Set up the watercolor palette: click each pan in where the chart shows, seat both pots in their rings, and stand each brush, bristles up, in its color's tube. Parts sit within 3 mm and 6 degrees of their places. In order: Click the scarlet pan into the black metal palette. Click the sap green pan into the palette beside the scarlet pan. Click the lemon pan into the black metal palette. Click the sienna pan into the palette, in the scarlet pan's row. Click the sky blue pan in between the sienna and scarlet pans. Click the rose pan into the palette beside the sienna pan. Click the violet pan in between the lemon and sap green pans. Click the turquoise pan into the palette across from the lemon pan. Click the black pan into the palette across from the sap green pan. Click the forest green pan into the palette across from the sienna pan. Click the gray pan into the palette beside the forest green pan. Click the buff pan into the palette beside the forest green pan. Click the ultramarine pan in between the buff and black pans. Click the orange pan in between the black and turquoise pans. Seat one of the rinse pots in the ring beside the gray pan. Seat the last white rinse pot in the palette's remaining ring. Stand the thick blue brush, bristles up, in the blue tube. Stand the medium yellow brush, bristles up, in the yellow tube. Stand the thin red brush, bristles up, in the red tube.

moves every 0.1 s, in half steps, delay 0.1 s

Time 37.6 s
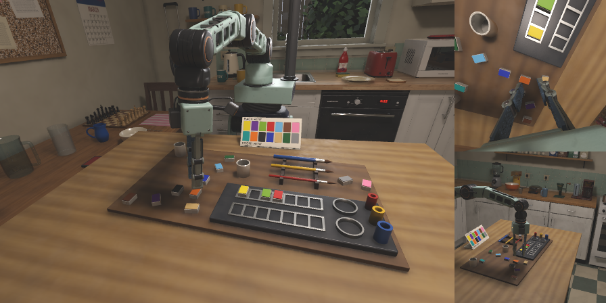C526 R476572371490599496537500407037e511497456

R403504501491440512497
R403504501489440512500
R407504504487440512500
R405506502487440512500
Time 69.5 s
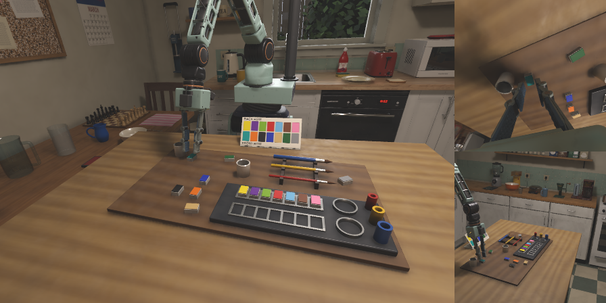C526 R468580424489596475591500460028e502447495

R502514500
R500506500500500500472
hold
hold
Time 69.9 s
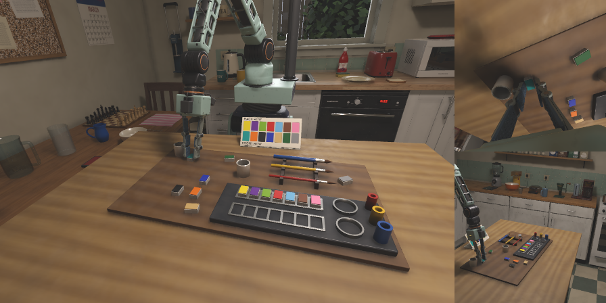C526 R468583424489596475592500460021e501449492

hold
hold
hold
R503496497
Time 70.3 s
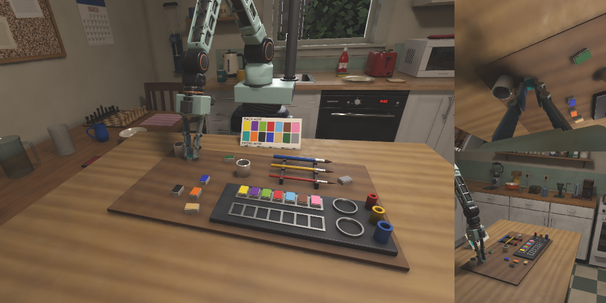C526 R468583424489596475592500460020e501449492

R511480480
R522466456
R536468428500496500500
R547480406500494500500
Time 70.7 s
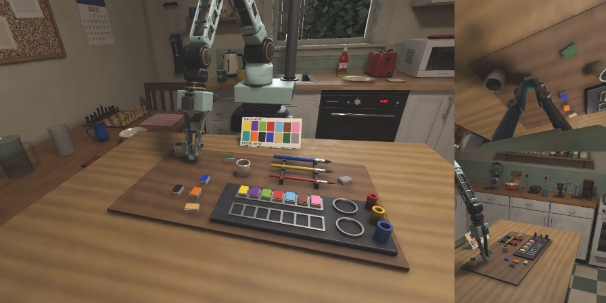C526 R471578417489596475592500460020e504448492

R554488395500494500500
R554492393498496502500
R554490393498496502500
R553490397498494500500
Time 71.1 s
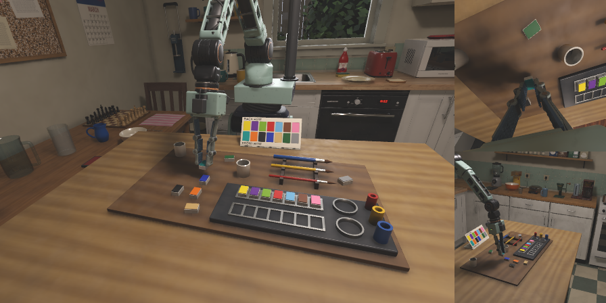C526 R483575395490596475593500464020e510454481

R554490395498494500500
R554492395498494500500
R554492393498496502500
R551496397498496502500
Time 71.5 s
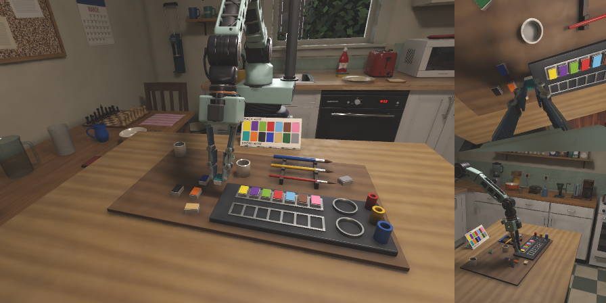C526 R495573372491596475595500468020e515466469

R543504415498496502500
R530512437498496500500
R516508465
hold
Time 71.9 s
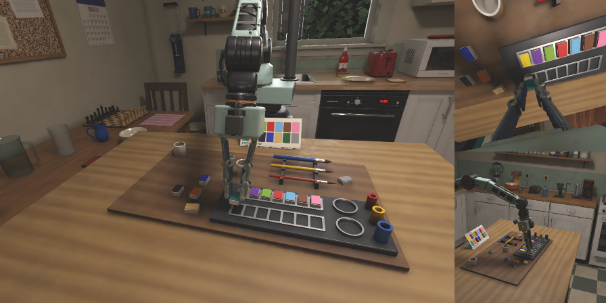C526 R504574356492596475595500470020e521483458

hold
hold
R498512498
R499520496500498500500
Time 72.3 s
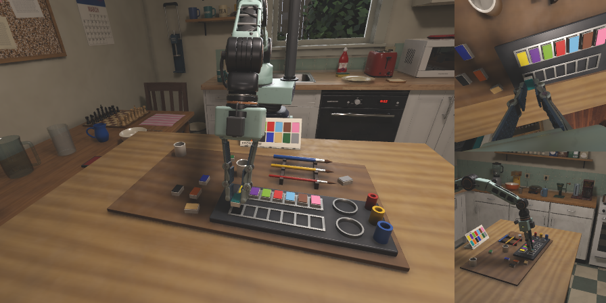C526 R504574356492596474595500470020e521484458

R501520496
R500514498
R500512500
R500516500
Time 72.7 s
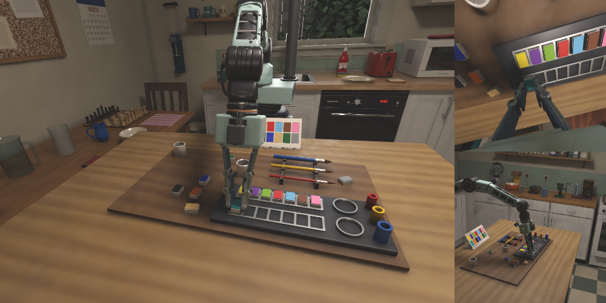C526 R504579355492596474596500471020e520487457

R500528500
R500544502
R500546502
R500542502
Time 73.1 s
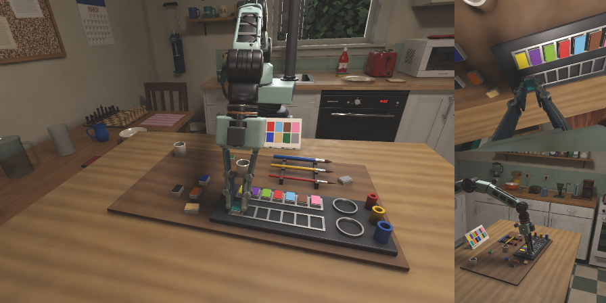C526 R504579355492596472596500471020e521488456

R500520502
R500500502
R500496502
R500494502
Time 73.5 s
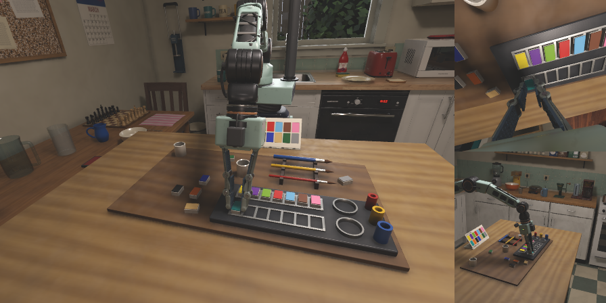C526 R504579355492596474596500471020e521487457

hold
hold
R500494502500500500511
hold
hold
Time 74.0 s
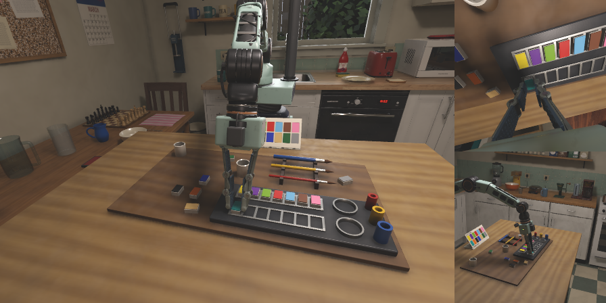C526 R504579355492596473596500471024e520486457

R500502500502500500500
R496488501
R488458508
R464448523
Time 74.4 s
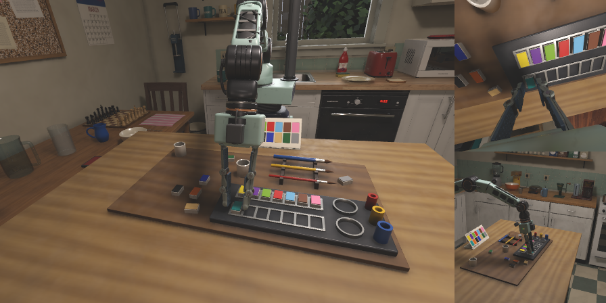C526 R503576355492596474596500471031e520486457

R431466542
R408490556
R403506561
R403514561
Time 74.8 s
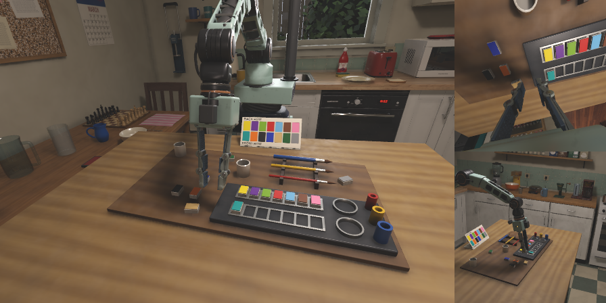C526 R488570365492596474596500471031e514476463

R403520559
R415524553
R434528541
R460524524
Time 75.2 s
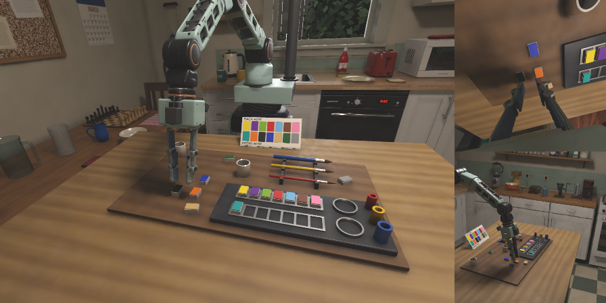C526 R468575376492596473596500471031e503472470

R483512511
hold
hold
hold
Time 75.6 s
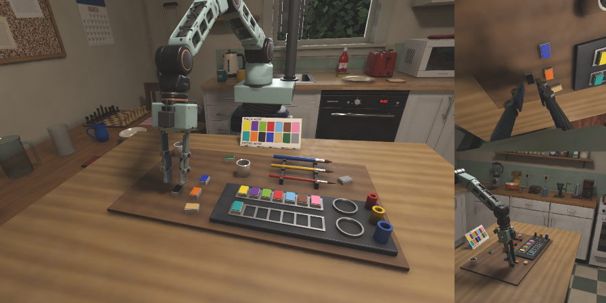C526 R465577379492596474596500471031e499473471

R500512498
R502522498
R500526498
R500524500
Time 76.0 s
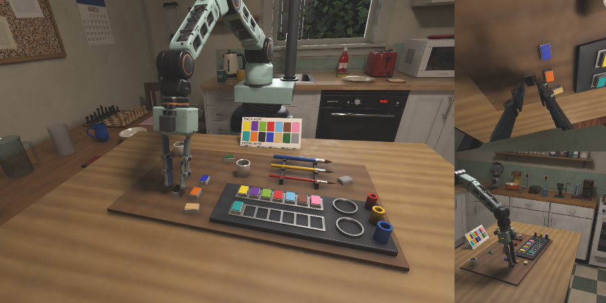C526 R465580378492596474596500471031e499474470

R500516500
R500506500
hold
R500498500500500500469
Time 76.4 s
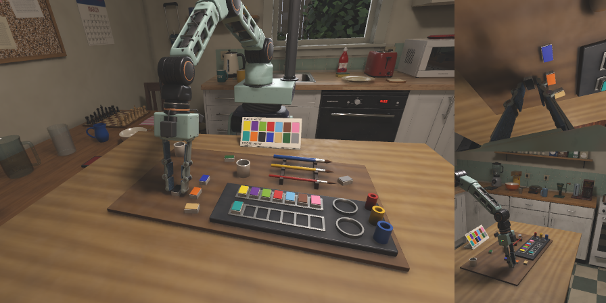C526 R465583378492596474596500471031e499476469

R500500500
hold
hold
hold
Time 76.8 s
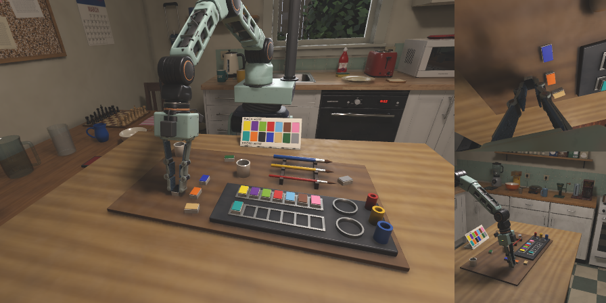C526 R465583378492596474596500471020e499476469

hold
R502496498
R518480492
R539464480
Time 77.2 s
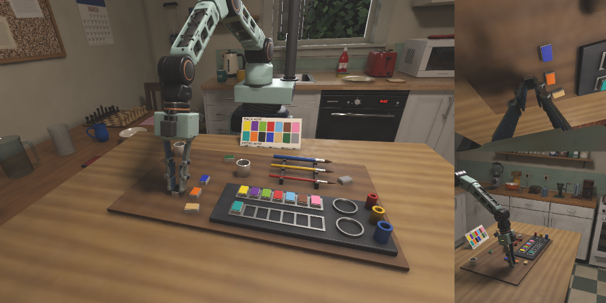C526 R465582378492596474596500471020e499476469

R567462464
R586472453
R595480447
R600482446
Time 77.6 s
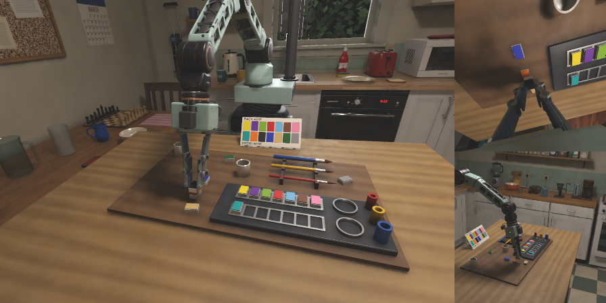C526 R481575370492596474596500471020e507474467

R599482448
R599484448
R597488448
R597496450
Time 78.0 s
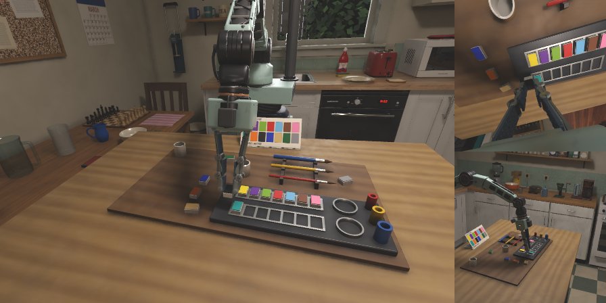C526 R503571359492596474596500471020e519478461

R574512461
R547526473
R521522486
R507508495498500500500
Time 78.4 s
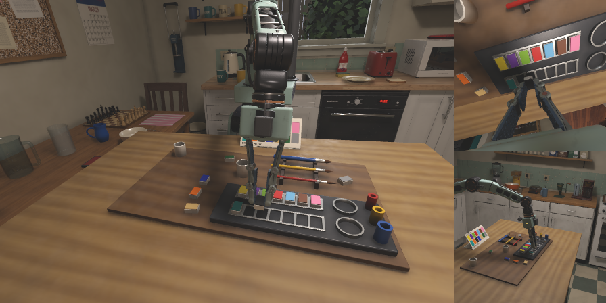C526 R517574351492596474596500471020e528488455

hold
hold
R500510500
R500520498
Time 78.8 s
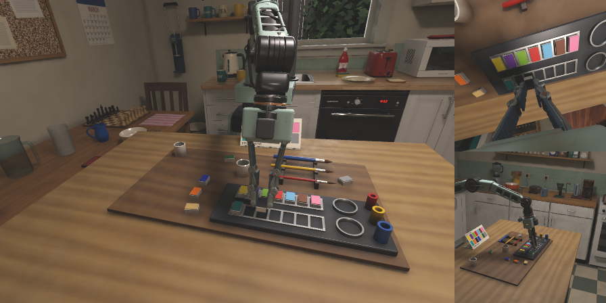C526 R517574351492596473596500471020e528488455

R500520498
R500514500
R500512502
R500516500
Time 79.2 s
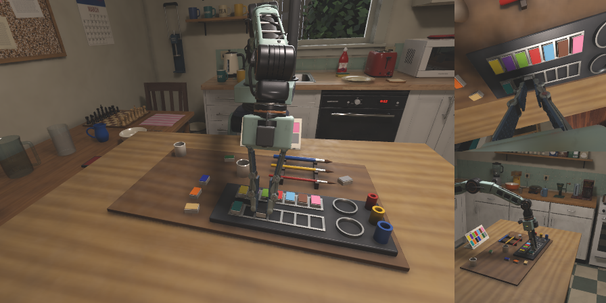C526 R517578351492596474596500471020e528490455

R500528500
R502542502
R502546502
R500540500
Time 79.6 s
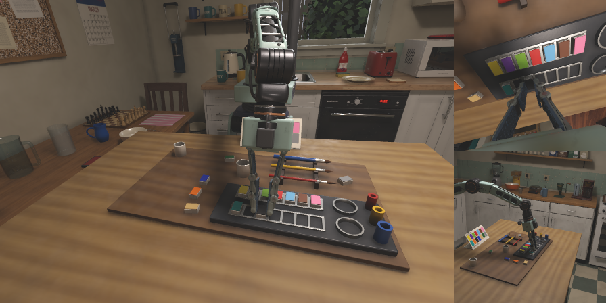C526 R517579351491596472596500471020e528491454

R500520500
R500500500
R500494500
hold
